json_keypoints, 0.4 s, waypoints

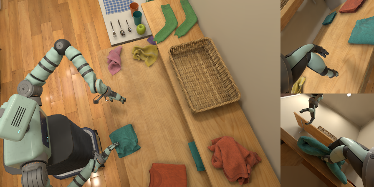R 465 -152 816, 88 32 -34, 32 12 94, 5, tips 13 30 105, 19 47 106, 7 49 106. L 544 86 941, 0 0 -100, -91 42 0, 61, tips 12 -3 105, 18 -76 105, 3 -76 105. Base. Camera 601 -382 2130, 7 37 -93, 96 -28 -4
{"right": {"points": [359.4, -190.3, 857.0, 461.4, -153.6, 803.9, 469.5, -150.7, 827.4], "thumb": [12.6, 30.5, 104.8], "index": [18.6, 47.4, 106.2], "middle": [7.1, 48.9, 106.5]}, "left": {"points": [544.0, 86.2, 1061.3, 507.4, 103.2, 941.4, 580.5, 69.4, 941.3], "thumb": [12.5, -2.7, 104.7], "index": [17.9, -75.6, 105.4], "middle": [3.2, -76.0, 105.2]}, "base": [0.0, 0.0, 0.000]}

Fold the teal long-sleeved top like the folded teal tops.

{"right": {"points": [374.2, -190.6, 887.9, 473.8, -154.1, 831.0, 481.4, -151.5, 849.5], "thumb": [17.4, 64.4, 85.5], "index": [15.6, 22.4, 92.9], "middle": [4.4, 33.8, 98.4]}, "left": {"points": [544.1, 86.2, 1061.3, 507.5, 103.2, 941.3, 580.4, 69.5, 941.2], "thumb": [12.6, -3.1, 104.4], "index": [17.9, -75.8, 105.1], "middle": [3.3, -75.6, 105.9]}}
